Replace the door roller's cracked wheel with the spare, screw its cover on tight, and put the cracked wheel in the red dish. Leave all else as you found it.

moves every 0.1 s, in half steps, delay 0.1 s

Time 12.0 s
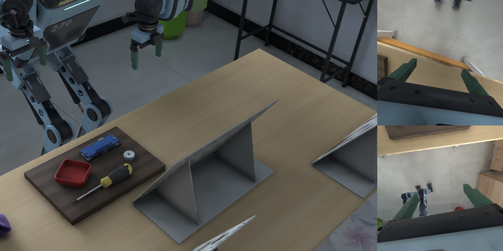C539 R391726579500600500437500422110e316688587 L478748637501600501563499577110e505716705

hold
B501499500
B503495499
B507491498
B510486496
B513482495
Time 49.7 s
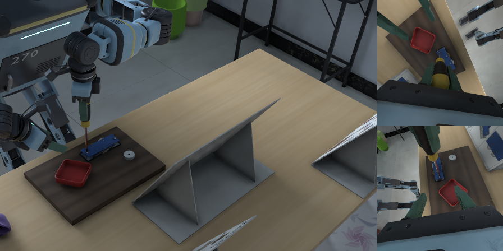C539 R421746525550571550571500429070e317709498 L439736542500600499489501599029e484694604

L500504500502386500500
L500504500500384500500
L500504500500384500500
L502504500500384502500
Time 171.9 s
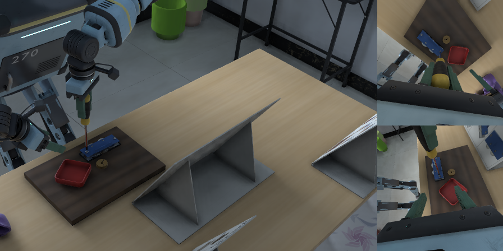C539 R420746524551571549570500428070e316696498 L439734542500600500490500401029e475662608

L500500500500478500500
hold
hold
hold
L500510500
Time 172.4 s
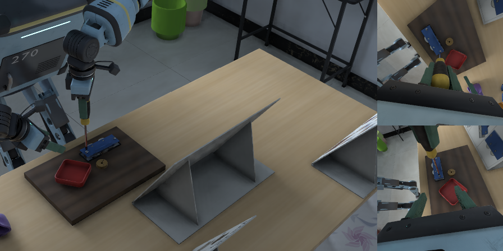C539 R420746524551571549569500428070e316696498 L439734542500600500500500400029e475662608

L502518500500508500500
L502514500500548500500
L500504500500590500500
L500504500500610500500
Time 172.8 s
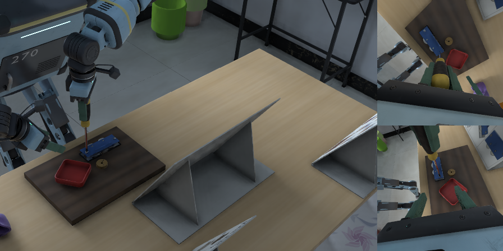C539 R420746524551571549569500428070e316696498 L439736542500600500475500403029e477665607

L500504500500614500500
L500504500500614500500
L500504500500614500500e512520501
L500504500500614500500
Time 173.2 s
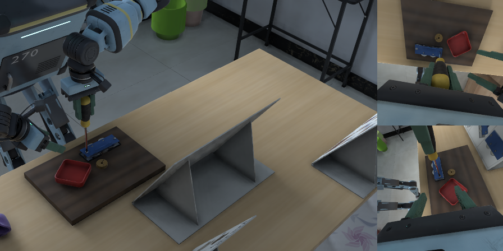C539 R420746524551571549569500428070e316696498 L439736542501600500415501447029e479670607

L500504500500614500500
L500504500500614500500
L500504500500614500500
L500504502500614500500
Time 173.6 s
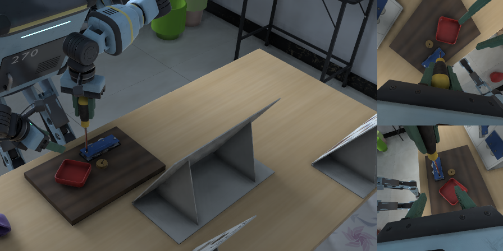C539 R420746524551571549569500428070e316696498 L439736542501600500405501530029e481675606

L502504502500614500500e508516501
L502504500500614500500
L500504500500614500500
L500504500500614500500
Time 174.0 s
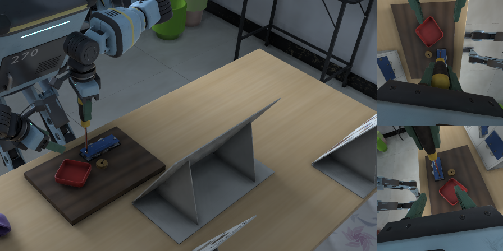C539 R420746524551571549569500428070e316696498 L439736542501600499461501592029e483679606

L500504500500614500500
L500504500500614500500
L500504500500614500500e502512498
L502504500500614500500
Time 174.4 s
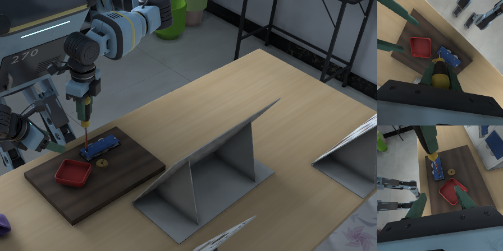C539 R420746524551571549569500428070e316696498 L439736542500600499545501589029e484683605

L500504500500614500500
L500504500500614498500
L500502500500604498500
L502492500500556500500
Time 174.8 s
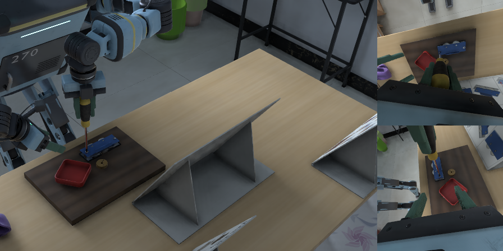C539 R420746524551571549569500428070e316696498 L439736542500600499597500523029e484686605

L502484500500500500500
L500486500502444500500
L498494502502406500500e498482504
L500500500500392500500
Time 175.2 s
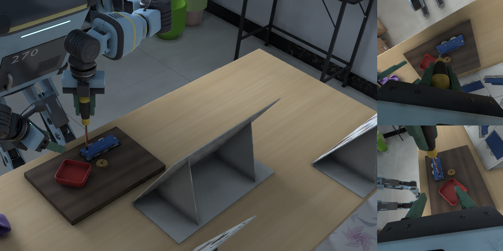C539 R420746524551571549570500428070e316696498 L439734542500600500598500519029e484685605

L500500500500390502500
L500498500500390502500
L500498500500388500500e498482504
L500500500500388500500
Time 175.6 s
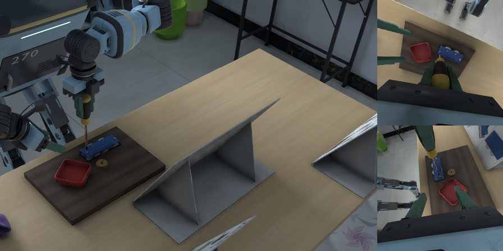C539 R420746524551571549570500428070e316696498 L439734542500600500542500591029e483681606

L500500500500390502500
L500500500500388502500e496478504
L500500500502388500500
L498500500502390500500
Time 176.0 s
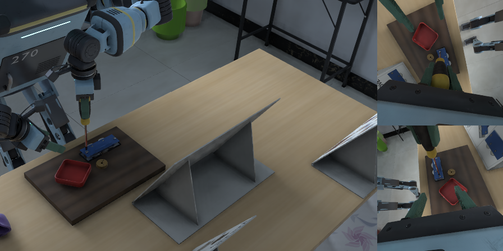C539 R420746524551571549569500428070e316696498 L439734542500600499469501595029e483678606

L500500500500390500500
L500498500500388500500
L500498500500388500500e490474503
L500500500500390500500
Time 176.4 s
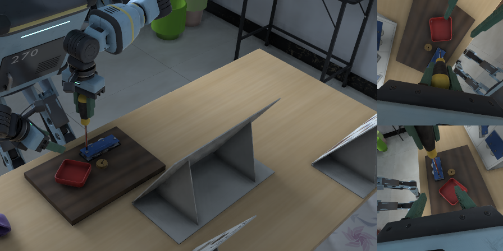C539 R420746524551571549569500428070e316696498 L439734542500600500404500529029e481673607

L498500500500388500500
L498500500500388502500e488474503
L502498500500388500500
L502498500500390500500
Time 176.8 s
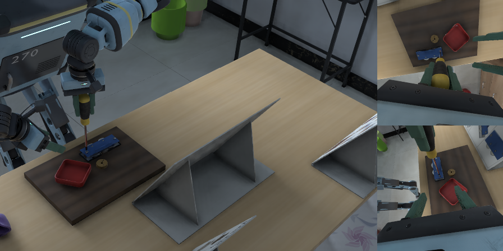C539 R420746524551571549570500428070e316696498 L439734542500600500415500447029e478667608

L500500500500390500500
L500500500502388502500
L500500500500396502500e480470502
L500500500500436500500
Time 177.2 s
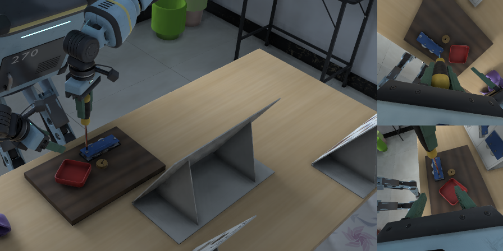C539 R420746524551571549570500428070e316696498 L439734542500600500474500403029e476663608

L500498500500478500500
hold
hold
hold
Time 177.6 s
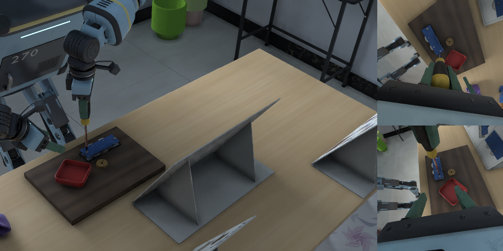C539 R420746524551571549569500428070e316696498 L439734542500600500503500400029e474660608

hold
L500510500
L500518500500508500500
L500514500500548498500
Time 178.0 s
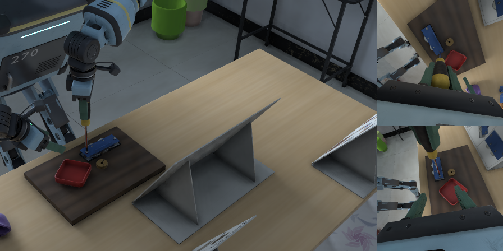C539 R420746524551571549569500428070e316696498 L439735542500600500502500400029e474661608

L500506500500590498500
L500504500500610500500
L500504500500614500500
L500504500500614500500
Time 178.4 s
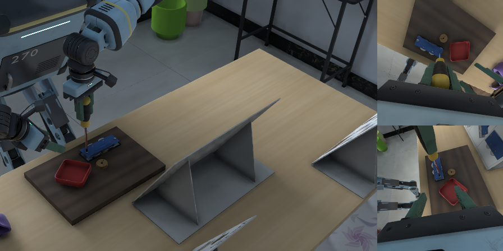C539 R420746524551571549569500428070e316696498 L439736542501600500439500421029e477666607

L500504500500614500500
L500504500500614500500e510520499
L500504502500614500500
L500504502500614500500
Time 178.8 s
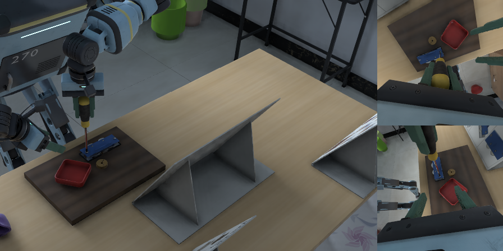C539 R420746524551571549570500428070e316696498 L439736542501600500400501495029e480671607

L502504500500614500500
L502504500500614500500
L500504500500614500500
L500504500500614500500e506518498
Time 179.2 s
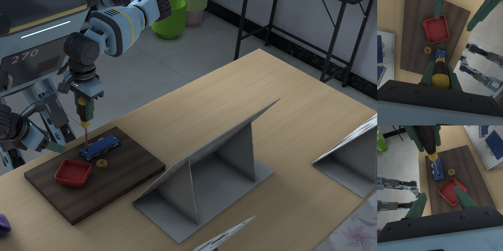C539 R420746524551571549570500428070e316696498 L439736542501600499432501573029e482676606

L500504500500614500500
L500504500500616500500
L500504500500614500500
L502502500500614500500
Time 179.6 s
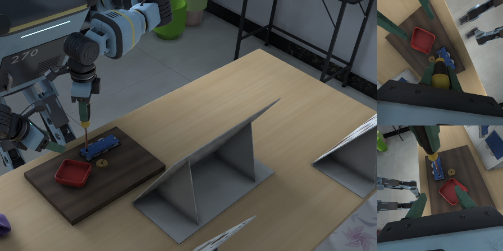C539 R420746524551571549569500428070e316696498 L439736542500600500522500598029e483682605

L502502500500616500500e504512500
L500502500500614500500
L500502500500614500500
L500502500500612498500
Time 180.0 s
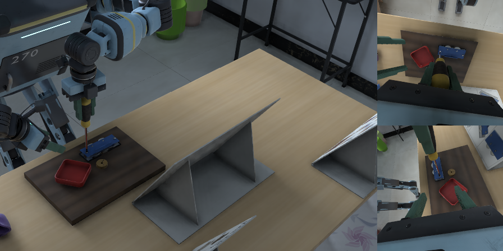C539 R420746524551571549570500428070e316696498 L439736542500600500584500555029e484684605

L500502500500604500500
L500492500
L500484502500496500500
L500486502500444500500
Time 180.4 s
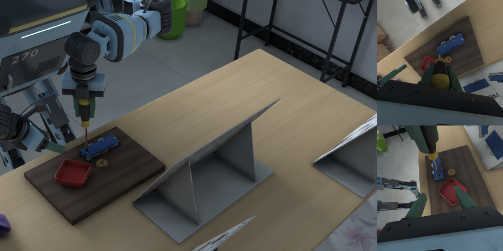C539 R420746524551571549570500428070e316696498 L439735542500600500600500506029e484686605

L500494500500406500500e500480506
L500498500500392500500
L500498500500388500500
L500500500500388502500
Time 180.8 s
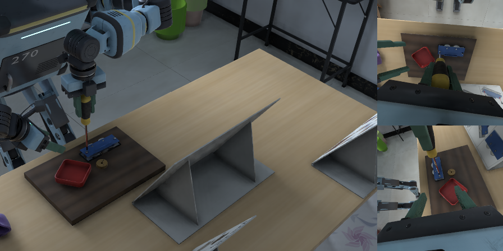C539 R420746524551571549569500428070e316696498 L439734543500600500575500566029e484683605

L500500500500388502500e498482504
L500500500502388502500
L498500500500388502500
L500500500500390500500
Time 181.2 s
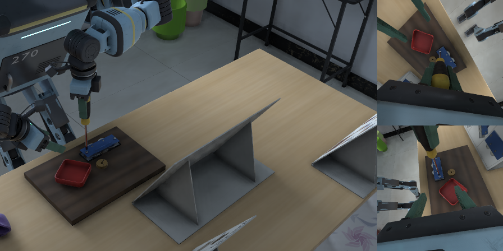C539 R420746524551571549569500428070e316696498 L439734542500600499488501599029e483679606

L500498500500390500500e492476501
L500500500500388500500
L500500500500390500500
L498500500502388502500
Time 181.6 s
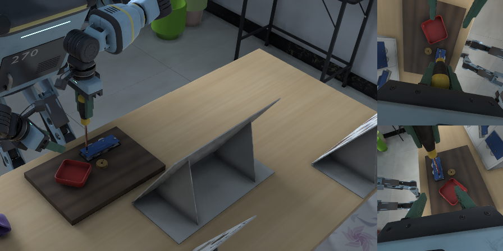C539 R420746524551571549569500428070e316696498 L439734542501600499424501565029e482675607

L500498500500388502500e490474503
L500498500500390500500
L500500500500390500500
L500500500500390500500
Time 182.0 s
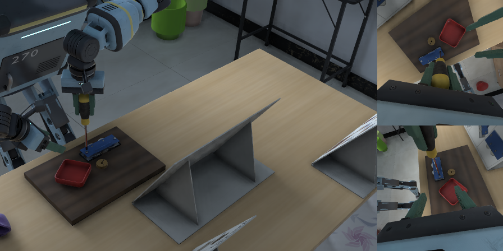C539 R420746524551571549570500428070e316696498 L439734542501600500401500485029e480670607

L500500500502388500500e484472503
L500500500502388500500
L500498500500388500500
L500500500500388500500
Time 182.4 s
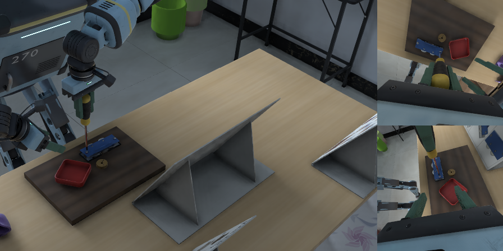C539 R420746524551571549570500428070e316696498 L439734542501600500447501415029e476665608

L500500500500396500500
L500498500500436500500
hold
hold
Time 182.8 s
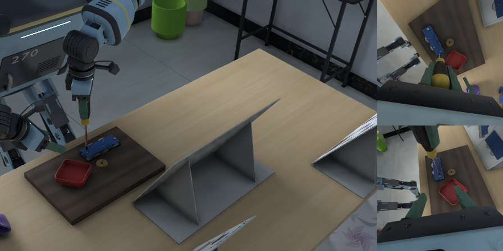C539 R420746524551571549569500428070e316696498 L439734542501600500505500400029e473660608

L500500500500500502500
hold
L500500500500500500500
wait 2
L500510500e496498498
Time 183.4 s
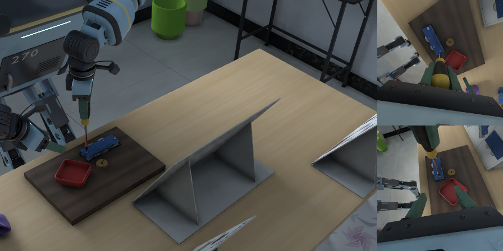C539 R420746524551571549569500428070e316696498 L439734542500600500505500400029e474660608

L500518500500508500500
L500512500500548500500
L500506500500590500500
L502504500500610500500
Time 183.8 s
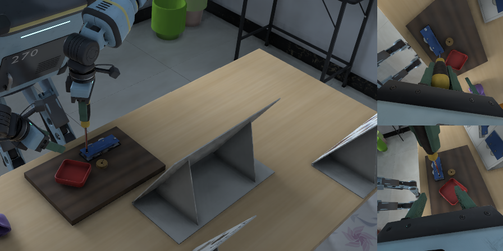C539 R420746524551571549569500428070e316696498 L439736542500600500480500402029e475663607

L502504500500614500500
L500504500500614500500
L500504500500616500500e512524497
L500504500500614500500
